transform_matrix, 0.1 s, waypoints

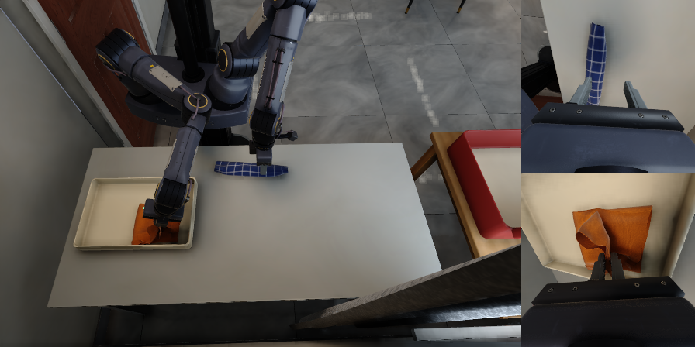R 555 -7 61, 5 -40 -92, -10 91 -40, 10. L 337 312 121, 0 0 -100, 99 12 0, 60. Base. Camera 856 341 986, -48 -3 -88, -9 100 1
right matrix: -0.993 -0.104 0.046 0.555 -0.114 0.910 -0.400 -0.007 0.000 -0.402 -0.916 0.061; gripper: 0.010
left matrix: -0.120 0.993 0.001 0.337 0.993 0.120 -0.002 0.312 -0.002 0.001 -1.000 0.121; gripper: 0.060
base: 0.000 0.000 0.000

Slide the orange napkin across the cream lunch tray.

right matrix: -0.978 -0.192 0.083 0.553 -0.209 0.887 -0.412 0.007 0.005 -0.420 -0.908 0.041; gripper: 0.005
left matrix: -0.120 0.993 0.002 0.337 0.993 0.120 -0.002 0.312 -0.002 0.001 -1.000 0.121
base: 0.000 0.000 0.001
